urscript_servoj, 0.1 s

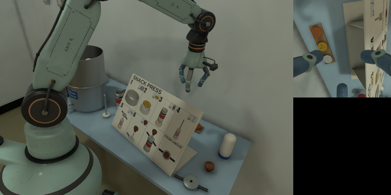R joints 57 20 91 10 63 -170, 285 -426 325, 3 -3 -100, -32 95 -3, 62, tips 0 -39 147, 33 19 147, -34 20 147. Torso joints 245. Base. Camera -447 -391 727, 81 16 -56, 22 -97 4
servoj([0.9965, 0.3453, 1.5811, 0.1697, 1.0925, -2.9585])
rq_move(144)
set_thumb([0.000, -0.039, 0.147])
set_index([0.033, 0.019, 0.147])
set_middle([-0.034, 0.020, 0.147])
set_torso([0.245])
set_base([0.000, 0.000, 0.0000])

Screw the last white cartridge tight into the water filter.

servoj([1.0683, 0.4592, 1.4282, 0.1722, 1.1360, -2.9497])
set_middle([-0.033, 0.019, 0.147])
set_base([0.000, 0.000, -0.0001])
